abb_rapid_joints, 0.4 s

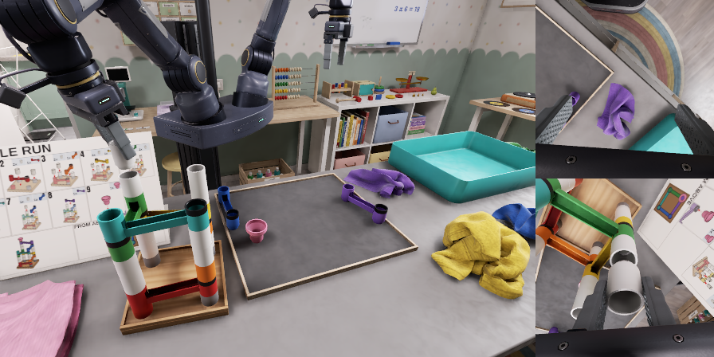R joints 70 28 27 63 -16 87 -132, 310 -604 1090, 2 26 -97, -100 8 0, 35. L joints -27 25 -4 85 -17 80 28, 431 99 1178, 0 0 -100, 0 100 0, 110. Torso joints 591. Base. Camera 794 -842 1298, -48 72 -50, 83 56 1
T_ROB_R: MoveAbsJ [70.1,28.4,26.7,63.0,-15.8,87.3,-131.9], vmax, fine, tool0;
T_ROB_R: g_MoveTo 35.0;
T_ROB_L: MoveAbsJ [-27.1,25.0,-3.8,85.2,-16.6,79.5,28.1], vmax, fine, tool0;
T_ROB_L: g_MoveTo 110.0;
Set_torso [590.7];
Set_base [0.0,0.0,0.0];

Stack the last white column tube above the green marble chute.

T_ROB_R: MoveAbsJ [70.5,29.5,26.2,65.0,-16.0,84.2,-132.2], vmax, fine, tool0;
T_ROB_R: g_MoveTo 29.2;
